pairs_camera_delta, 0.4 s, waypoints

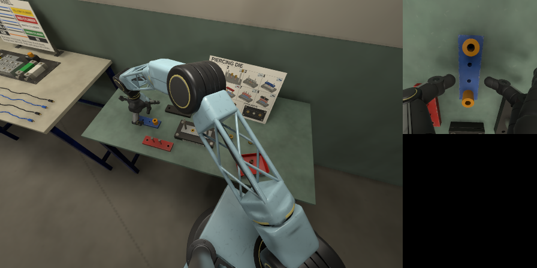R -333 -98 959, 0 51 86, 30 -82 49, 57, tips 0 -41 165, 30 125 157, 0 39 167, -30 124 157. Camera 821, 0 -51 -86

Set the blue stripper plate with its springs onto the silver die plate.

position x=-2 y=+20 z=+32 rotation rx=+0.0 ry=-0.2 rz=-0.3 grip=-1 thumb thumb_x=+0 thumb_y=+0 thumb_z=-2 index index_x=+0 index_y=-1 index_z=+1 middle middle_x=+0 middle_y=-1 middle_z=-2 ring ring_x=+0 ring_y=+0 ring_z=+0
